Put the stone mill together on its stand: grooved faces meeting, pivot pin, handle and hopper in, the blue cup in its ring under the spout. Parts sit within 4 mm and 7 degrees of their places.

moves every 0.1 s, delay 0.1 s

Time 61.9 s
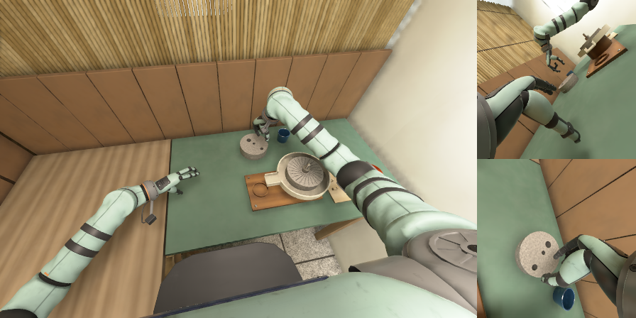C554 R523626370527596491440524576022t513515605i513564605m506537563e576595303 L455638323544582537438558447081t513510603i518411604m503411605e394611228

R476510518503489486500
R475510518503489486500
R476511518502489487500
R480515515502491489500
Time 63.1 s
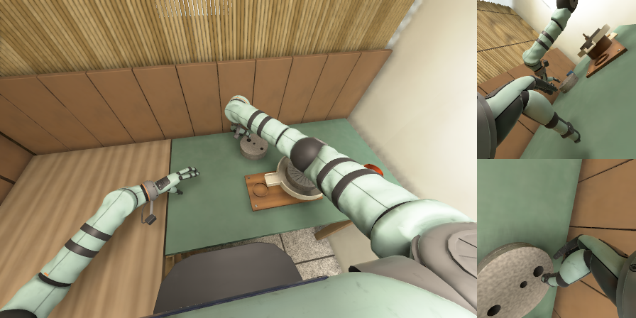C554 R508640384559580508433543561022t513515605i513564605m506537563e544584313 L455638323544582537438558447081t513510603i518411604m503411605e394611228

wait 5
R502502498
R502506499
R501510499501500501500
R501513499
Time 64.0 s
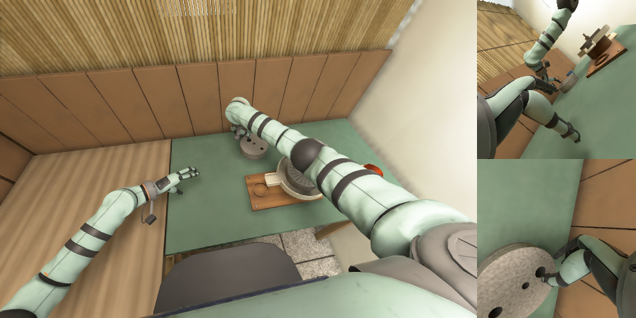C554 R508641384559581508433543561022t513515605i513564605m506537563e544584312 L455638323544582537438558447081t513510603i518411604m503411605e394611228

R501512499
R501510498
R501507498
R501503499
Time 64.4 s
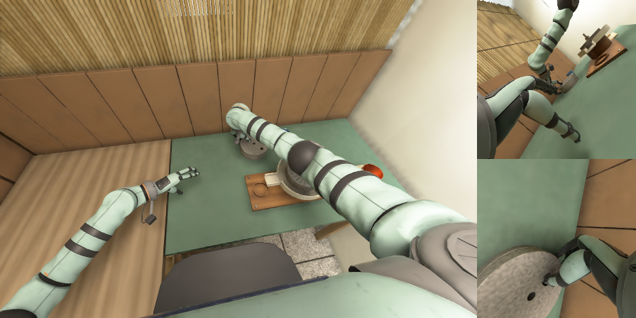C554 R508648384558581508433542561022t513515605i513564605m506537563e542585311 L455638323544582537438558447081t513510603i518411604m503411605e394611228

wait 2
Rm499500502
Rt501508500i500495500m499500501
Rt501507500m500500501
Ri500495500
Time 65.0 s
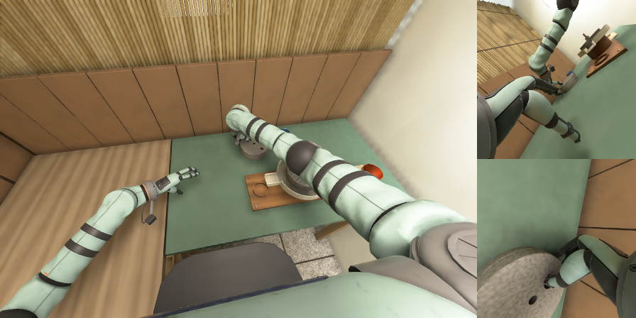C554 R508648384558581508433542561022t512515605i513563605m505536561e542585311 L455638323544582537438558447081t513510603i518411604m503411605e394611229

Rt502501500i500494500
Ri500494500
Ri500494500
Rt502509498i501494498
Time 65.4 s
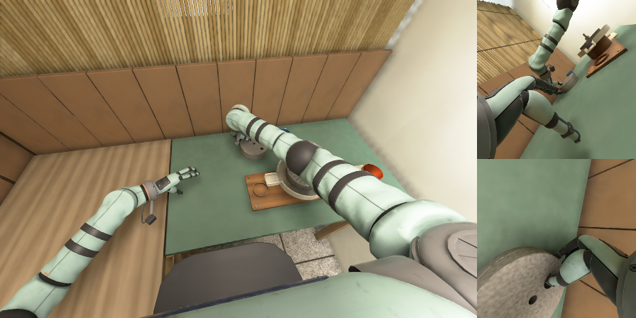C554 R508648384558581508433542561017t511516605i513557606m505536561e542585311 L455638323544582537438558447081t513510603i518411604m503411605e394611228

Rt503522494i503482493m500500499
Rt504533488i505471486m500500497
Rt505534487i505469484
Rt505532487m500500497
Rt505531488m500500497
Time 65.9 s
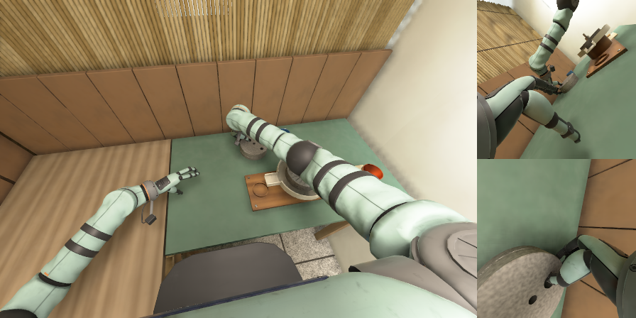C554 R508648384558581509433542561011t511521603i513554605m506537559e542585311 L455638323544582537438558447081t513510603i518411604m503411605e394611228

hold
Ri505469484m500500497
R501498498
R501494498
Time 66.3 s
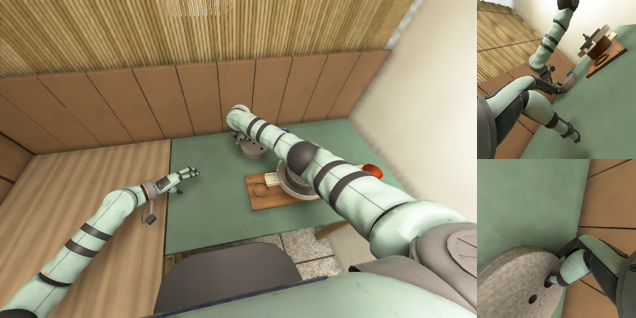C554 R508648385557581509432541561011t511522604i514554605m506537556e542586311 L455638323544582537438558447081t513510603i518411604m503411605e394611229

R501486498m500501498
R500478497
R500475497
R500478497t497528487
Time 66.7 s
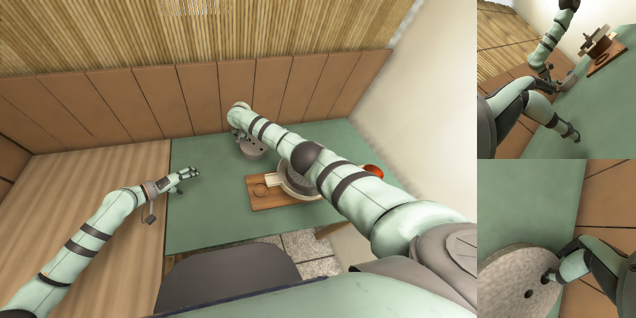C554 R508644384557582509432541561010t518523604i513555605m506538553e545586311 L455638322544582537438558447081t513510603i518411604m503411605e394611227

R498479497t492528488
Rt488526488
Rt485526489
hold
